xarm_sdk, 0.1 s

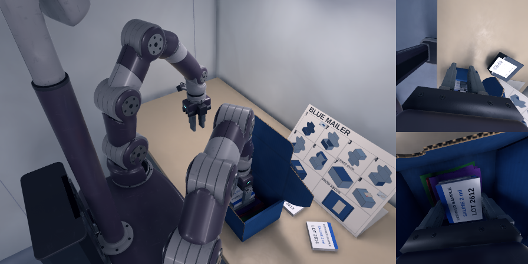R 403 70 56, -1 0 -100, 0 100 0, 83. L 367 297 246, -1 0 -100, 100 0 -1, 28. Base. Camera -62 -437 951, 38 65 -66, 85 -53 -3
right.set_servo_cartesian([402.7, 69.8, 55.9, -179.9, -0.3, -179.9])
right.set_gripper_position(747)
left.set_servo_cartesian([366.7, 296.7, 245.8, -179.4, 0.3, 89.8])
left.set_gripper_position(254)
base.move(0.0, 0.0, 0.0)

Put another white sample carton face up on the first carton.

right.set_servo_cartesian([402.6, 70.3, 51.9, -179.9, -0.3, -179.9])
right.set_gripper_position(723)
left.set_servo_cartesian([366.6, 296.8, 245.7, -179.4, 0.2, 89.8])
